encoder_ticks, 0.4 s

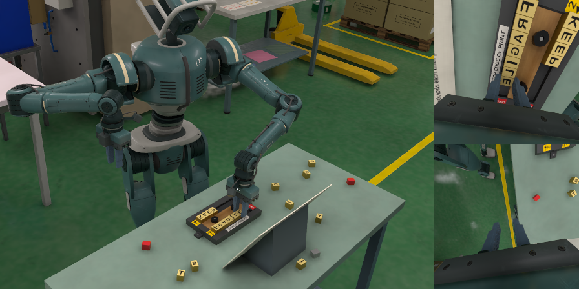R joints 70 88 -58 136 -82 99 120, 291 -327 261, 0 1 -100, 95 33 0, 28. L joints 73 20 -98 86 75 -75 -6, 456 56 39, -1 0 -100, -96 -27 1, 25. Torso joints 494. Base. Camera 1587 -788 1163, -72 46 -52, 51 86 6
2841,3048,1392,3597,1121,3169,3411,28,2876,2279,934,3022,2900,1192,1977,25,494,0,0,2048

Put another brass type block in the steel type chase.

2842,3047,1392,3597,1121,3170,3411,28,2897,2288,949,3047,2914,1167,1985,40,494,0,0,2048
